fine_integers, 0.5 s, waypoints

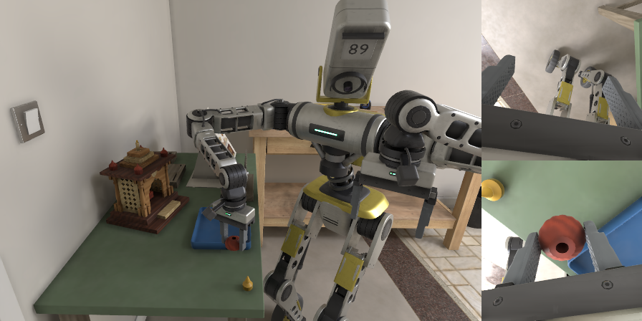R 421 -79 80, 1 0 -100, 23 -97 0, 50. L 370 290 307, 0 0 -100, 22 -97 0, 102. Base. Camera 902 444 633, -64 -66 -39, -71 70 0
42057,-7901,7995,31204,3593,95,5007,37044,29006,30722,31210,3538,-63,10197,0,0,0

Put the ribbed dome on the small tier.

43762,-24575,19111,31326,1942,-78,4010,37058,29032,30747,31216,3540,-61,10197,-12,-2,-2
